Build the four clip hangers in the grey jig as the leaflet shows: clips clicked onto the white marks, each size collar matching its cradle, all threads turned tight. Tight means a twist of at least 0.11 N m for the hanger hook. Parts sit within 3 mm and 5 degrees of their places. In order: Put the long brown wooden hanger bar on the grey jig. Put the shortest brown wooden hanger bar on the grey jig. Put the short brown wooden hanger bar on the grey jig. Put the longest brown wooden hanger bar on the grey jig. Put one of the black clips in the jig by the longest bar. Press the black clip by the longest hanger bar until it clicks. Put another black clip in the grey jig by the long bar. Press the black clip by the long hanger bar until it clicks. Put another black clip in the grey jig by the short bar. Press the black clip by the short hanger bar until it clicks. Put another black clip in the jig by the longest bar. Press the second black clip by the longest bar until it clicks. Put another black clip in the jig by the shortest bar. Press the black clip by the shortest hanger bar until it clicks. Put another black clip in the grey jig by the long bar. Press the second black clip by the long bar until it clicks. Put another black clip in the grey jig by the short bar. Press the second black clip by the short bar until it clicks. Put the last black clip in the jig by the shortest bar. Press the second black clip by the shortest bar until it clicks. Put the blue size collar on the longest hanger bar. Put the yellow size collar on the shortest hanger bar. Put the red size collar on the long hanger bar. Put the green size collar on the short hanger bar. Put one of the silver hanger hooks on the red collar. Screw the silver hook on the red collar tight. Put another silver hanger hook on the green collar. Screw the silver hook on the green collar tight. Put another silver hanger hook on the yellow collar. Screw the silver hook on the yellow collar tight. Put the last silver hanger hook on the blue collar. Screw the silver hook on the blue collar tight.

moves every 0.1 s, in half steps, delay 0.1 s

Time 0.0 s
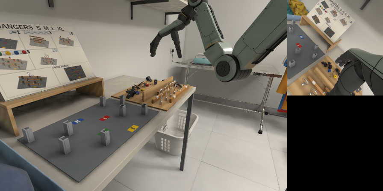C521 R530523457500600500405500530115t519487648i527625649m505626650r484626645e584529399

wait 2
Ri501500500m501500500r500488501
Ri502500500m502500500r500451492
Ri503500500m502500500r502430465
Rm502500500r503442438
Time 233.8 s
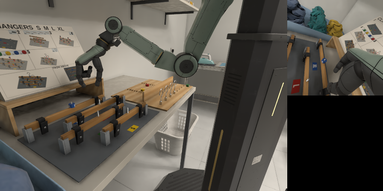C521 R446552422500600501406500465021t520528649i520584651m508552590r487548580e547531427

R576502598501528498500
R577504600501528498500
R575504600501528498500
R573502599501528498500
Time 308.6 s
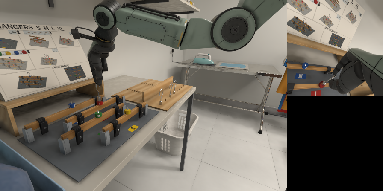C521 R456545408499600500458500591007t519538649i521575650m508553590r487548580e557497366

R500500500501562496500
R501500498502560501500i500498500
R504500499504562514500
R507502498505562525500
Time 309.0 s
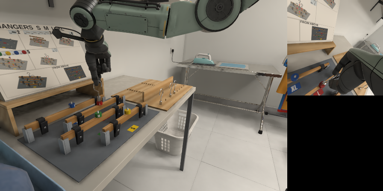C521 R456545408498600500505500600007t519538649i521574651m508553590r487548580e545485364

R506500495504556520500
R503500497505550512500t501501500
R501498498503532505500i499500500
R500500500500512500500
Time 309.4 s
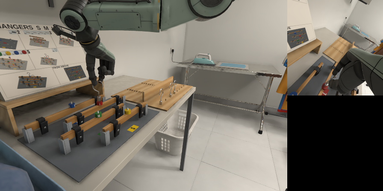C521 R456545408485599508547500588006t519538649i521573650m508553590r487548580e539478363

Ri500501499
R502498501
hold
R499496502499484497500t501500500
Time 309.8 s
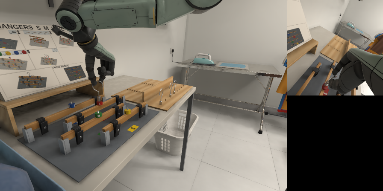C521 R456545408485599509551500586006t520538649i521574650m508553590r487548580e537475363

R499494502497464495500t500501500i499502500
R499492502495452488500t500504499i500498500m500499499r500500499
R497488503495444477500t500508498i501494499m500499496r500500496
R495488503495440475500t500499500i500502500m500499500r500500499
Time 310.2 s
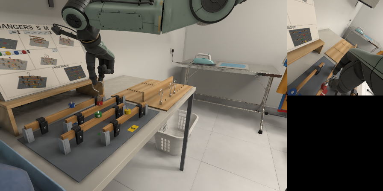C521 R456544408489599504530500595005t520539649i521575650m508553590r487548580e542483363

R496490501498440487500t499496501i499502501m500500501r500500501
R498492499501440496500i499503501
R502490501500438500500
R504488501499434502500t500499500
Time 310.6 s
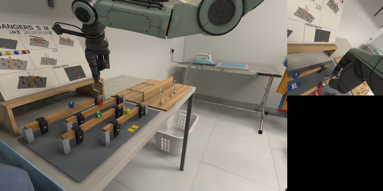C521 R456542408500600500490500600005t520539648i521575650m508552589r487548579e549490364

R501490503499432502500
R499498502500432500500
R498500499499432502500
R500500500497434501500
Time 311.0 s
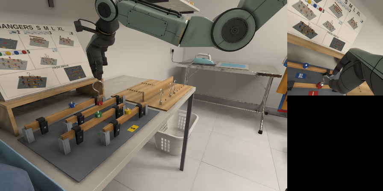C521 R456539408501600501443500582006t519538649i521574650m508552589r487548579e560499367

R500500500497434501500
R500500500497434501500
R500502500498434499500
R499502502498436499500
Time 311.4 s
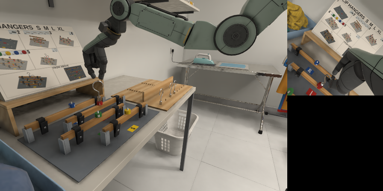C521 R456539408500600501410500544006t519538649i521574650m508552589r487548579e565501373

R499500502497436501500
R500500500497434501500
R500500500498432499500
R498500499496432499500
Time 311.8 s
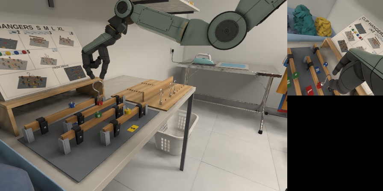C521 R456539408500600501400500495006t519538649i521574650m508552589r487548579e562497380

R500500500496434499500
R500500500498434499500
R502498501503434503500
R503496497508434509500
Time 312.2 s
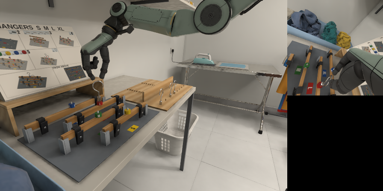C521 R456540408500600501419500441006t519538649i521574650m508552589r487548579e553486389

R506498495512436516500
R507502498514436523500
R509512499513440531500
R508522501511450533500
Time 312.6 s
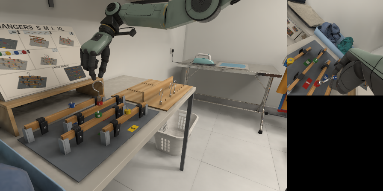C521 R456540408485599507457500410006t519538649i521574650m508552589r487548579e548478393

R504524501503484509500
R496516501495522482500
R492508499490546472500
R492502499489560475500
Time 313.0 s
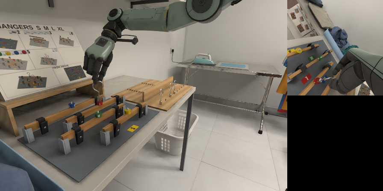C521 R456544408478597507469500405006t519538649i521574650m508552589r487548579e548478393

R494500500486568479500
R497500503483568480500
R499500504489564488500
R499500502497560497500
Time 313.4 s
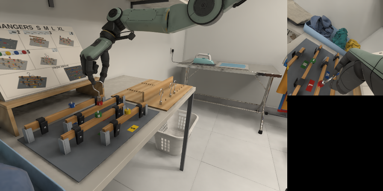C521 R456545408496600503433500426007t519538649i521574650m508552589r487548579e550481391

R501502498500558500500i500499500
R501502498500560500500
R503502499502564501500i500499500
R502502501502566501500t501501500
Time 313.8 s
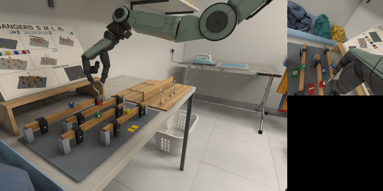C521 R456544408501600499405500470007t519537649i521575650m508552589r487548579e559494384

R500502500502564501500
R501502498502562501500
R501500498502562501500i500499500
R500500500502562501500
